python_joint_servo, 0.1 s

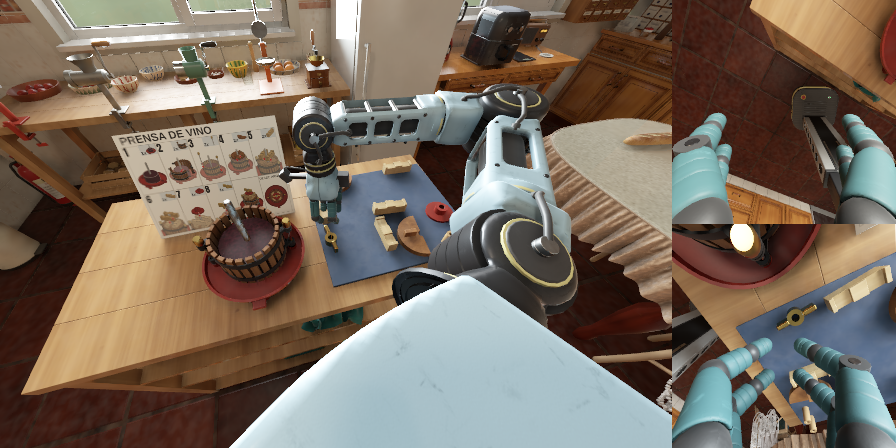R joints 103 74 -101 125 -86 95 -76, 371 -286 175, -7 -7 -99, 61 -79 1, 21, tips 19 -19 131, 19 18 130, -19 17 130, -19 -18 130. L joints 8 116 20 124 -53 97 -51, 328 308 345, 0 0 -100, 0 -100 0, 112, tips 19 66 131, 19 -66 131, -19 -66 131, -19 66 131. Torso joints 761. Base. Head -44 52. Camera 107 -52 584, 44 -43 -79, -69 -72 0
right.servo_j([1.793, 1.284, -1.758, 2.189, -1.493, 1.654, -1.322])
right.gripper.move(0.021)
right.move_thumb(0.019, -0.019, 0.131)
right.move_index(0.019, 0.018, 0.130)
right.move_middle(-0.019, 0.017, 0.130)
right.move_ring(-0.019, -0.018, 0.130)
left.servo_j([0.142, 2.021, 0.350, 2.158, -0.916, 1.696, -0.892])
left.gripper.move(0.112)
left.move_thumb(0.019, 0.066, 0.131)
left.move_index(0.019, -0.066, 0.131)
left.move_middle(-0.019, -0.066, 0.131)
left.move_ring(-0.019, 0.066, 0.131)
torso.move(0.761)
base.move(0.000, 0.000, 0.000)
head.move(-0.768, 0.908)

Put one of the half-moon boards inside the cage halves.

right.servo_j([1.757, 1.603, -1.778, 2.302, -1.597, 1.681, -1.576])
right.gripper.move(0.026)
right.move_thumb(0.019, -0.021, 0.131)
right.move_index(0.019, 0.021, 0.131)
right.move_middle(-0.019, 0.021, 0.131)
right.move_ring(-0.019, -0.021, 0.131)
left.servo_j([0.139, 2.024, 0.350, 2.157, -0.918, 1.694, -0.893])
